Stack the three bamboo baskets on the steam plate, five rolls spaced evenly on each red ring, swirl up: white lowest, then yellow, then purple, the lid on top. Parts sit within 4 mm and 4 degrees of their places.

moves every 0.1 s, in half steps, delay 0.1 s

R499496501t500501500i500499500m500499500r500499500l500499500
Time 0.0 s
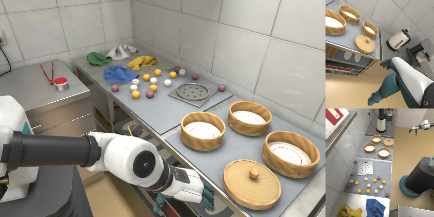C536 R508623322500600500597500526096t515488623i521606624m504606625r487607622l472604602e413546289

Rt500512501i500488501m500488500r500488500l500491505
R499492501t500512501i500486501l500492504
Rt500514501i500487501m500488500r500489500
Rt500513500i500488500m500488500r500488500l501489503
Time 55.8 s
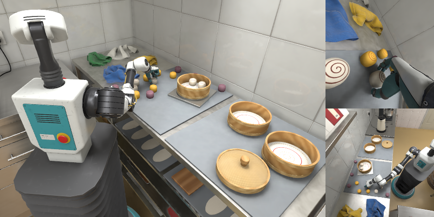C536 R483682586527596507526486596059t515510625i524584625m506584626r490540566l479539559e449660484

Ri500495500m500495500
Rt500504500i500495500m500495500
Rt500504500i500495500m500495500
Rt500504500i500495500m500495500
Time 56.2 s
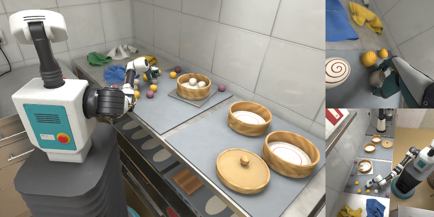C536 R483683586527596507526486596046t515515625i524577625m506577626r490540566l479539559e449660484

Rt500499500i499500500m500494500
Ri500501500m500497500
Rt500505499i500498499m500499499r500500499
R499494499t501510499i500496500m500499499r500500497l501500498
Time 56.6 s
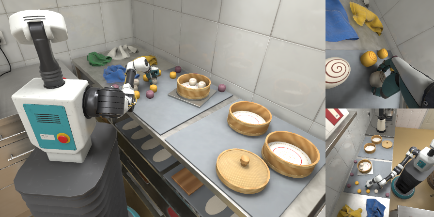C536 R483683586527596507526486596045t515514625i524576625m506573626r490540566l479539559e449660484

R499484499
R499466499t500507499i499496500m500497499r500500497l501500497
R497440497m500496499r500500497
R497422497500502500500l500500498
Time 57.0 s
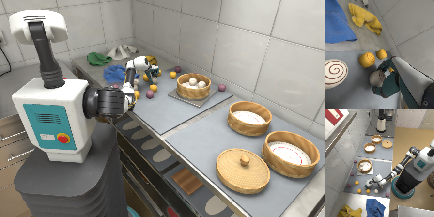C536 R483678586527596506526486596041t515518624i524575626m506573625r490540562l479539556e449658485

R502414496500508500500r500500497l500501498
R507422493500514500500
R522432485500516500500
R535442475500518500500r500501499l500501499
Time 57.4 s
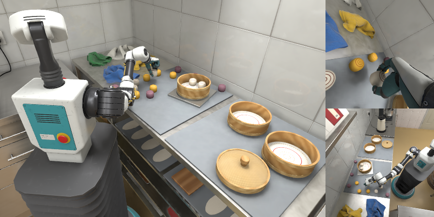C536 R484665585527596505532486594040t515518624i523574626m506573625r490540560l479540554e449653488

R556452463500522500500
R569460454500526500500
R586470443500530500500t500506499i500496499r500501499
R594478439500530500500
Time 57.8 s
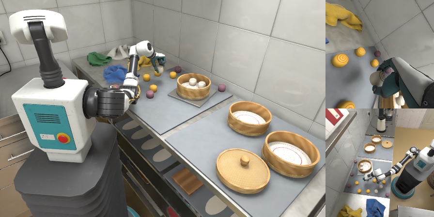C536 R498656576527596500548486587039t515519624i523574625m506572625r490541559l479541553e456652488

R599484436500532500500
R601486435499532499500
R598490435499532499500
R599492436499532499500
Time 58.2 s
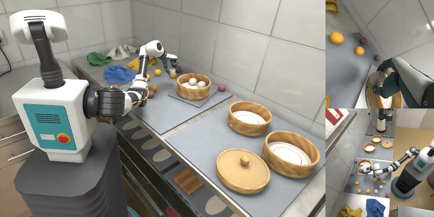C536 R518654563527596494565486574038t515519624i524573625m506572625r490542558l479541553e467654485

R599492436500532500500
R599492436500532500500
R601494435500534500500
R598498435500532500500
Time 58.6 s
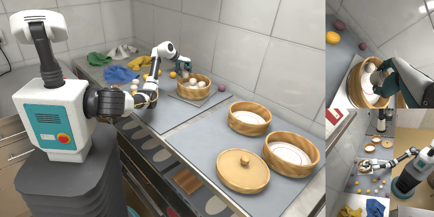C536 R538653551525596488580486558038t515519624i524573625m506572625r490542558l479541553e480654481

R589504440500528500500
R578508448500522500500
R553512463
R529514478499506499500
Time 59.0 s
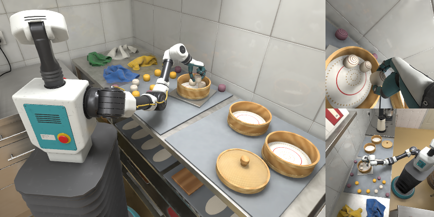C536 R553656541522596485588487545038t515519624i524573625m506572625r490542558l479541553e489653476

R509510489
hold
hold
hold
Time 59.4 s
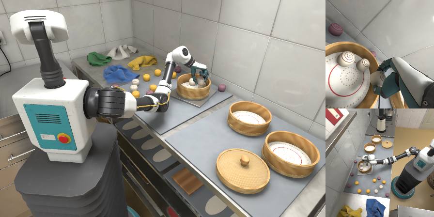C536 R555658540522596484588487545038t515520624i524573625m506572625r490542558l479541553e490654475

R499506499
R497522500
R497542500
R496554498
R497554497
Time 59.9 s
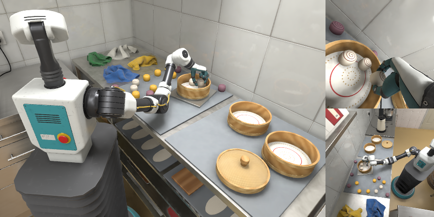C536 R555663540523596484588487545037t515520624i524573625m506572625r490542558l479541553e490657473

R497544497
R496530498
R496520498
R496508498
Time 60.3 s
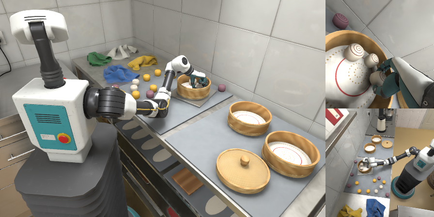C536 R555672540523596484588487545037t515520624i524573625m506572625r490542558l479541553e489661471

hold
hold
R499496499
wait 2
R497498497t500502500i500498500
Rt500499500i500499500m500499500
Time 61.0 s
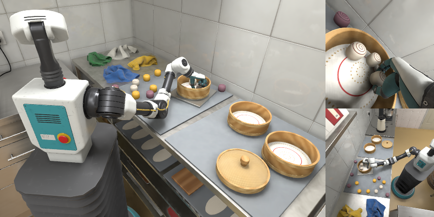C536 R555673540523596484588487545037t515520624i524573625m506572625r490542558l479541553e489661470

R497500497t500498500i500502500m500502500
Rt500496500i500505500m500505500
Rt500494500i500508500m500509500r500500502l500500501
R497494497t500495500i500506500r500498503l500499504
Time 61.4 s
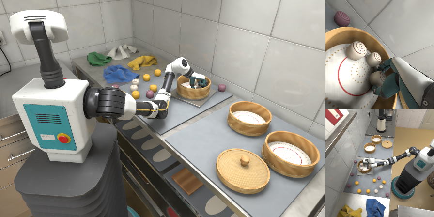C536 R555674540523596484588487545044t515516624i524576625m506575625r490542558l479541553e489661470

R497490497r500497504
R497484497r500498503l500499504
R499474499m500501500l501499503
R499460499r500500502l500500501
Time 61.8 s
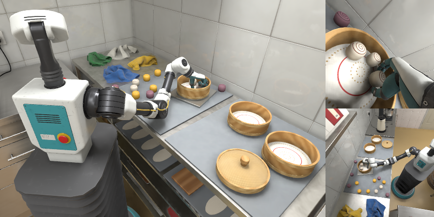C536 R555673540523596484588487545053t515512624i524581625m506581625r490539563l478540558e489660471

R497442497500498500500l500500501
R494428497501494501500r500500502l500500501
R486430502501490501500r500501501
R474442505501486501500r500501501
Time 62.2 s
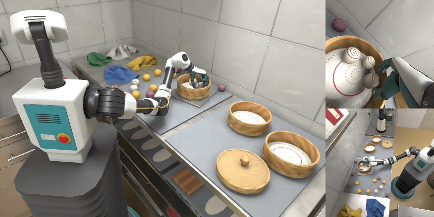C536 R554662540522596485587487547054t515512624i524581625m506581625r491539565l478539560e490656473

R453460514500480503500r500501501
R434472521501472504500
R416484527501466507500
R409492529501462507500
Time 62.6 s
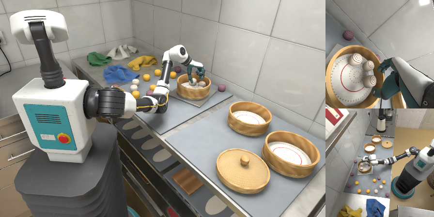C536 R547655543522597488581488557054t515512624i524581625m506581625r491540566l478539560e488656475

R406500531501460507500
R404504533501460507500
R406508531501462507500
R406508531501462507500
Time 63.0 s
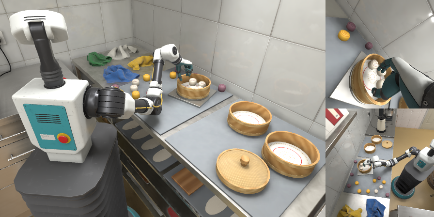C536 R527656551520598495562491578054t515512624i524581625m506581625r491540566l478539560e479661477

R409510531501462507500
R407510533503460509500
R407512533503460509500
R407510530501460507500
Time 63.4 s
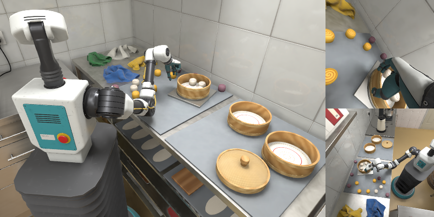C536 R509659558516599501540493592054t515512624i524581625m506581625r491540566l478539560e472663478

R406512531501460507500
R407512533501460507500
R407512533501460507500
R409510531501462507500
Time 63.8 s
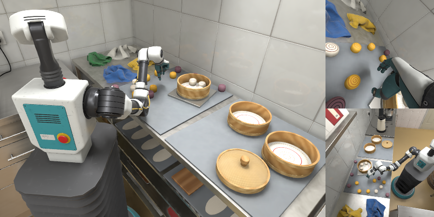C536 R491662565510599505514494599054t515512624i524581625m506581625r491540566l478539560e464664480

R406510531503460509500
R407512533503460509500
R409514531501460507500
R410516533501462507500
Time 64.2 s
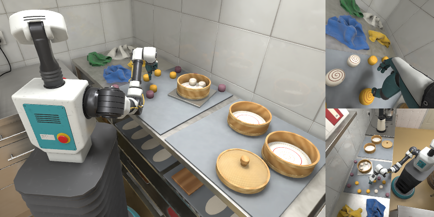C536 R473665571504600508488493599054t515512624i524581625m506581625r491540566l478539560e456662482

R410520533501466507500
R416522530501470507500
R434524521501480504500
R457524513
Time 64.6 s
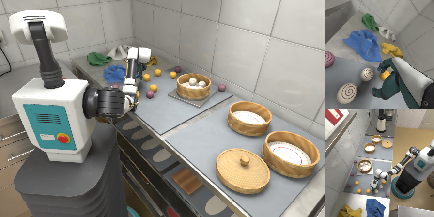C536 R457669578498600508466492594054t515512624i524581625m506581625r491540566l478539560e450659484

R477518505
hold
hold
hold
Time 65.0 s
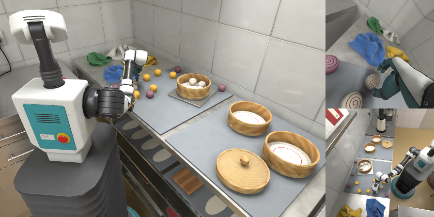C536 R453673580497600508464491593054t515512624i524581625m506581625r491540566l478539560e448660484

hold
hold
R499498499
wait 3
R499510499500498500500t500498500i500503500m500503500
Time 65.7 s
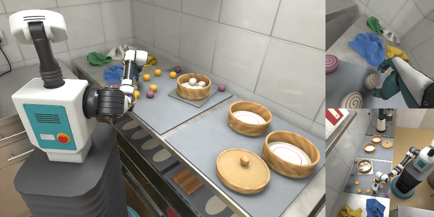C536 R453673580497600508464491593054t515512624i524581625m506581625r491540566l478539560e449660484

R500522500
R500536500
R499536499
R497532497
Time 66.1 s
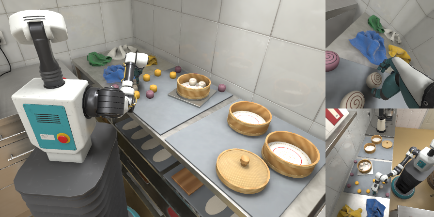C536 R453678580497600508464491593058t514511624i524583625m506584625r491540566l478539560e449661483

R497522497
hold
R497502500
hold
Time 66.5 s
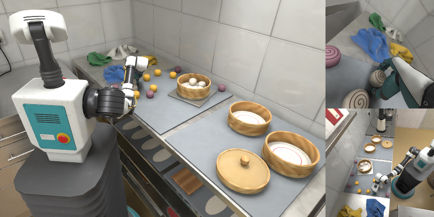C536 R453682580497600508464491593058t514510624i524583625m506584625r491540566l478539560e449663482

hold
hold
R497498497t501506500i500495500m500495500
R497500497
Ri500495500m500495500
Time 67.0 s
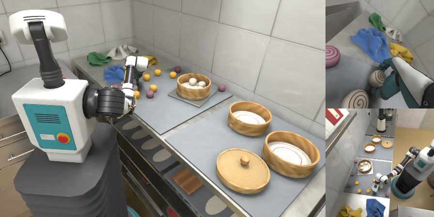C536 R453683580497600508464491593051t515514624i524580625m506580625r491540566l478539560e449663482

Rt500504500i500495500m500495500
Rt500503500i500495500m500495500
Rt500504500i500495500m500496500
Rt500500501i500500501m500501500
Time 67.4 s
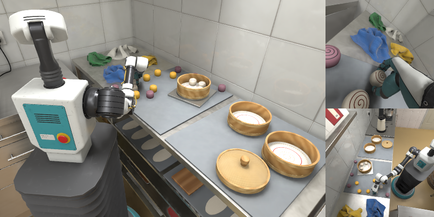C536 R453683580497600508464491593044t515516624i524576625m506576625r491540566l478539560e449663482

Rt500505500i500499500m500499500r500500499l500500499
Rt500506499r500500497l501500497
R499494499t500507499i499496499m500496499
R499484499r500500497l501500497
R500470497m500496499r499500497l500500498
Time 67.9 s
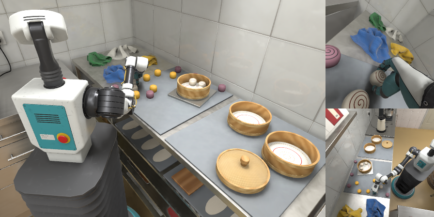C536 R453682580497600508464491593042t515518624i523575625m506575625r491540563l479539557e449663482

R503460494l500500498
R512456492m500497500r500501498l500501498
R533458480500498500500
R557456470500494500500
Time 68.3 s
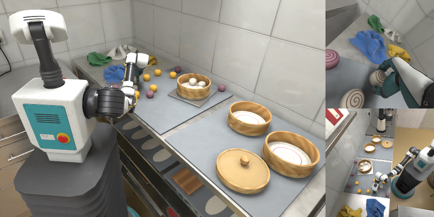C536 R455676579497600508464491593041t515518624i523575625m506574625r490541560l479540555e450661483

R583460460500488500500t501506500i500496500r499501498l500501499
R595458454500484500500
R602460450500480500500
R602460450500480500500t500506499m500497499
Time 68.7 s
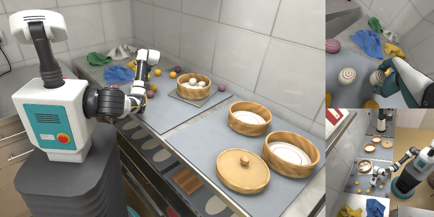C536 R474668570496600508454491589040t515519625i524574626m506574625r490542558l478541553e467661481

R600462452500480500500
R600460452500480500500t500507498i500496499m500496499
R602462450499480501500
R602462450499480501500
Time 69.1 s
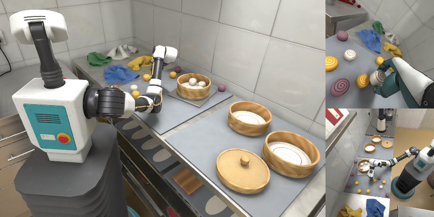C536 R494661561495600508443491581038t515520624i524573625m507573625r490542558l478541553e487655476

R602464450500480500500
R603462449500480500500
R602466450500480500500
R602468450500480500500
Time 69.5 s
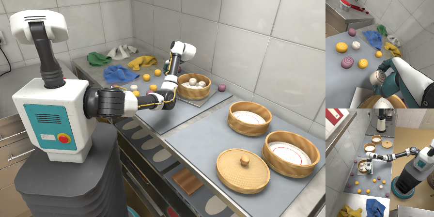C536 R514655552494600507432491573037t515520624i524573625m507573625r490542558l478541553e501645472

R599476450499482499500
R596482453499484499500
R579496458499486499500
R556510469500490500500
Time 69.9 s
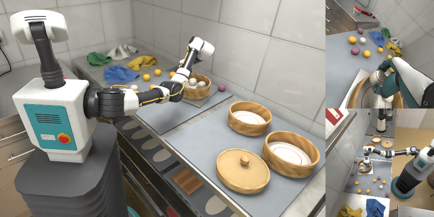C536 R532652544493600506425491566037t515521624i524572625m507572625r490542558l478541553e507635471

R532522481
R514524489501498499500
R502516493
hold
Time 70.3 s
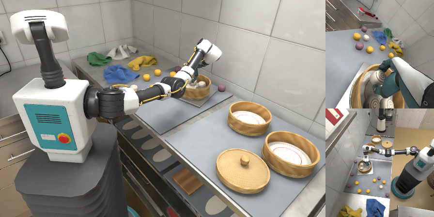C536 R538656541493600506423491563037t515521624i524572625m507572625r490542558l478541553e508629471

R494496497
hold
hold
hold
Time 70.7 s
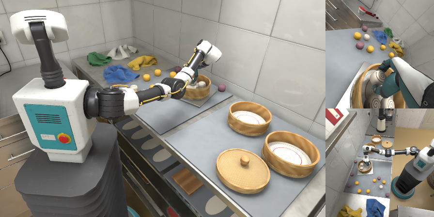C536 R538657541493600506423491563036t515521624i524572625m507572625r490542558l478541553e508630471

hold
R493494496
hold
R494496494
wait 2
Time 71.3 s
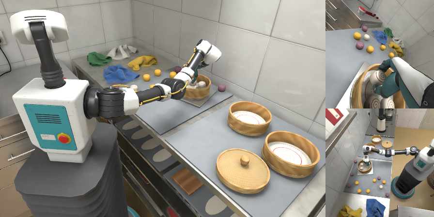C536 R538657541493600506423491563036t515521624i524572625m507572625r490542558l478541553e509631470

hold
R497508497
R497522497
R497546497
R497558497
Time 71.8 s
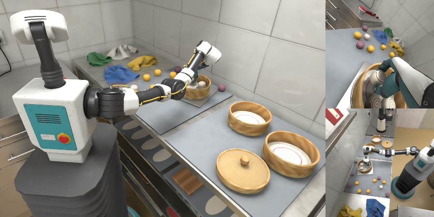C536 R538659541493600506423491563036t515521624i524572625m507572625r490542558l478541553e509632470

R497560497
R496548496
R496532496
R496518496
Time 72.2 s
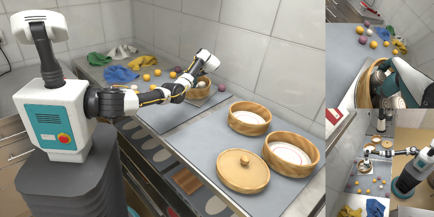C536 R538672541493600505423491563036t515521624i524572625m507572625r490542558l478541553e508637468

R496508496
hold
hold
hold
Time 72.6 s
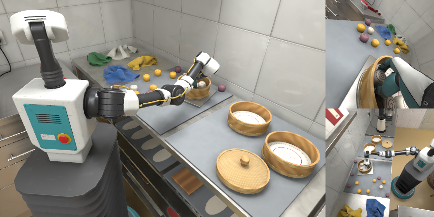C536 R538674541493600506423491563036t515521624i524572625m507572625r490542558l478541553e508638468

R496496496t500503500i500499500m500499500
R496498496t499500500i500499500m500499500
Rt500498500i500502500m500502500
Rt500496500i500505500m500505500
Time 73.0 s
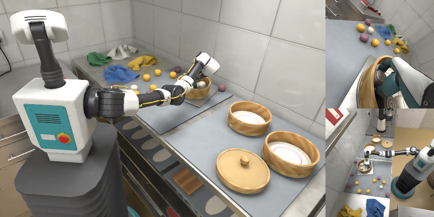C536 R538674541493600506423491563037t515520624i524572625m507572625r490542558l478541553e508638468

Rt500493500i500508500m500508500r500500502l500500501
hold
R496492498l501497503
R494484497r500500502l501498503
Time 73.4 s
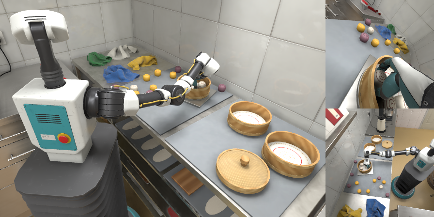C536 R538674541493600506423491563052t515513624i524580625m507580625r490541560l478541554e508638468

R494470497l501499504
R496456496r500500502
R496436496r500500502
R493426496500502500500r500500502l500500501
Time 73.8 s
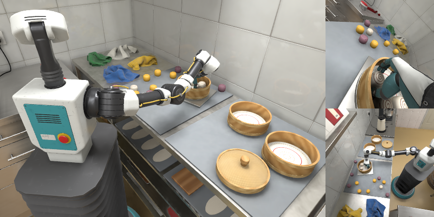C536 R538669541493600506423491563053t515513624i524581625m507581625r490541562l479539558e508635469

R480430499r500500502l500500501
R460446505500504500500
R432466509500504500500
R409480514500506500500r500499501
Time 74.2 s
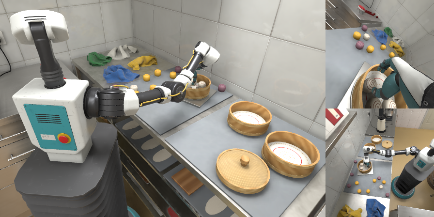C536 R534657542494600506424491564053t515513624i524581625m507581625r490541565l478539559e508637468

R389494520500508500500
R381504522500508500500r500499501
R376512524499508501500
R376516524499508501500
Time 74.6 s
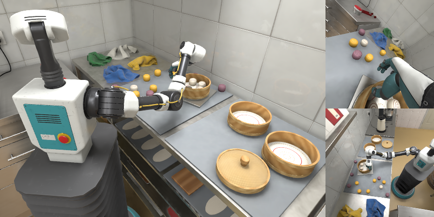C536 R516656545494600506427492567053t515513624i524581625m507581625r490540566l478539559e505647467

R376516524501508501500
R379518524501508501500
R379518524500508500500
R376520524500508500500
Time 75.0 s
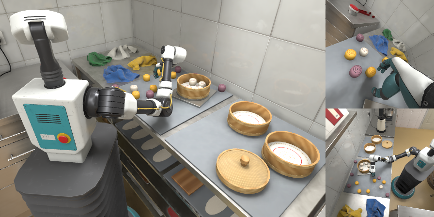C536 R490661551494600506431491572053t515513624i524581625m507581625r490540566l478539559e488660472

R378520525500508500500
R379524524500508500500
R385528521500508500500
R395530520501508499500
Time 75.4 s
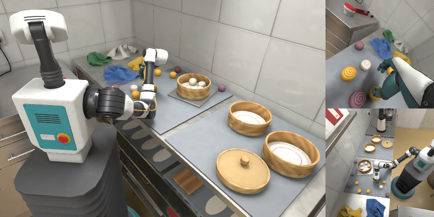C536 R466666556494600506435492576053t515513624i524581625m507581625r490540566l478539559e467667476

R419530513
R447528508
R476518504500500500500
R490508501
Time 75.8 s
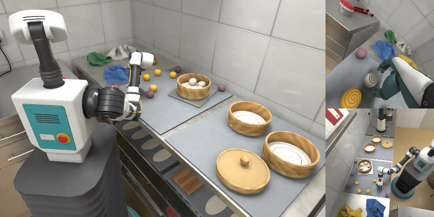C536 R452672559495600507437492577053t515513624i524581625m507581625r490540566l478539559e455670476

hold
hold
hold
hold
hold
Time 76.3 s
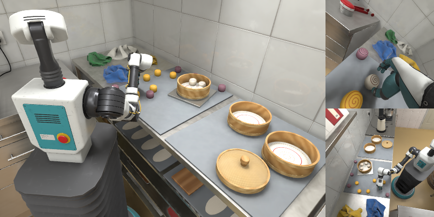C536 R452673560495600507437491577053t515513624i524581625m507581625r490540566l478539559e455670476

R499496499
R501496499
hold
hold
hold
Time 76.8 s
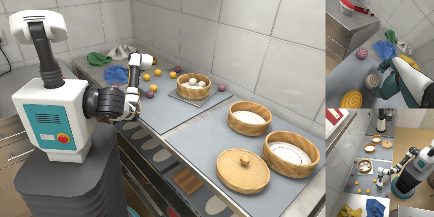C536 R452673560495600507437491577053t515513624i524581625m507581625r490540566l478539559e455670476

R497510497t500497500i500503500m500503500
R497522497
R497536497
R497538497
R497532497
